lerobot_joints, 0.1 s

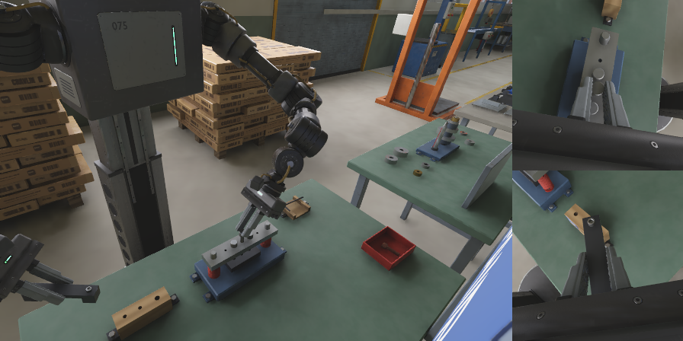R joints 61 89 -115 124 0 -5 -125, 354 -384 152, 50 50 -71, 70 -71 0, 24. L joints 57 19 -71 86 -65 -5 -137, 486 -8 136, -11 -60 -79, -98 18 0, 16. Torso joints 884. Base. Camera 828 -402 670, -52 65 -55, 75 66 6
{"right_j1.pos": 61.0, "right_j2.pos": 89.2, "right_j3.pos": -115.5, "right_j4.pos": 124.2, "right_j5.pos": 0.0, "right_j6.pos": -5.2, "right_j7.pos": -124.6, "right_grip.pos": 22, "left_j1.pos": 57.4, "left_j2.pos": 19.2, "left_j3.pos": -71.2, "left_j4.pos": 85.7, "left_j5.pos": -65.2, "left_j6.pos": -4.7, "left_j7.pos": -137.5, "left_grip.pos": 14, "t1.pos": 884.1, "forward.pos": 0.0, "left.pos": 0.0, "turn_left.pos": 0.0}

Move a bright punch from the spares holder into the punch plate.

{"right_j1.pos": 61.0, "right_j2.pos": 89.4, "right_j3.pos": -115.4, "right_j4.pos": 124.3, "right_j5.pos": 0.1, "right_j6.pos": -5.1, "right_j7.pos": -124.7, "right_grip.pos": 0, "left_j1.pos": 57.0, "left_j2.pos": 19.1, "left_j3.pos": -71.5, "left_j4.pos": 85.1, "left_j5.pos": -64.7, "left_j6.pos": -4.8, "left_j7.pos": -138.2, "left_grip.pos": 0, "t1.pos": 884.2, "forward.pos": -0.2, "left.pos": 0.0, "turn_left.pos": 0.0}
